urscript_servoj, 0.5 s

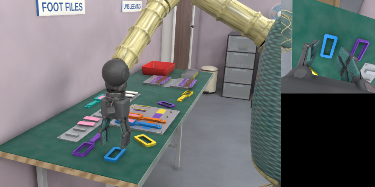R joints 121 -1 54 104 -61 -51 -10, 593 203 59, 0 0 -100, 100 8 0, 61. Torso joints 534. Camera 107 985 503, 43 -85 -29, -89 -46 3
servoj([2.1193, -0.0226, 0.9447, 1.8164, -1.0653, -0.8985, -0.1681])
rq_move(117)
set_torso([0.534])

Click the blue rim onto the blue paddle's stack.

servoj([2.1056, -0.0282, 0.9396, 1.8129, -1.0787, -0.8929, -0.2061])
